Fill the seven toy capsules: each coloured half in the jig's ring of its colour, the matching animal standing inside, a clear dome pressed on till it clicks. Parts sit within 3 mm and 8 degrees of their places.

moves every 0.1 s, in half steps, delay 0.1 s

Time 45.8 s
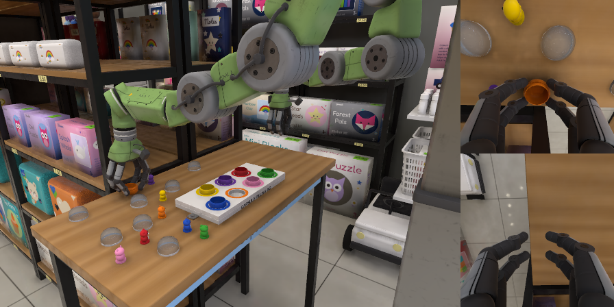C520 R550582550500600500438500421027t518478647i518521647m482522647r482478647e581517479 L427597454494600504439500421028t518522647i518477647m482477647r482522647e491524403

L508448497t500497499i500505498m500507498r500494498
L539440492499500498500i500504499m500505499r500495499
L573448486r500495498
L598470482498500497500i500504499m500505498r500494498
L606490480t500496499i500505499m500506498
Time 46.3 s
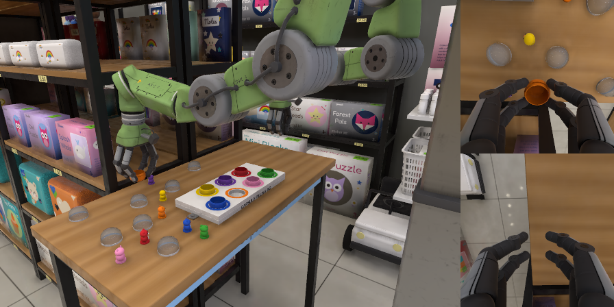C520 R550582550500600500438500421027t518478647i518521647m482522647r482478647e581517479 L437585452494600504439499421028t518522646i518478646m482478647r482521646e497525399

L611500479499500496500
L611500479499500496500
L611502479496500495500
L611502479496500495500
L611502479
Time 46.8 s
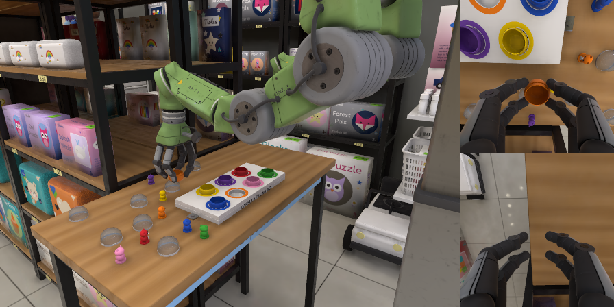C520 R550582550500600500438500421027t518478647i518521647m482522647r482478647e581517479 L466584447496600502439499421027t518522646i518478646m482479646r482521646e516531388

L611502479499500496500
L611502479498500494500
L609502480
L598506482496500495500
L582510484
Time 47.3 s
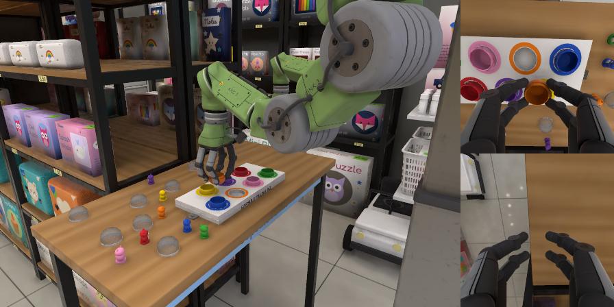C520 R550582550500600500438500421027t518478647i518521647m482522647r482478647e581517479 L494584442498600501439500421027t518522646i518478646m482479646r482521646e530531375

L557516488
L534520491
L516516495
L505510496500500497500
hold
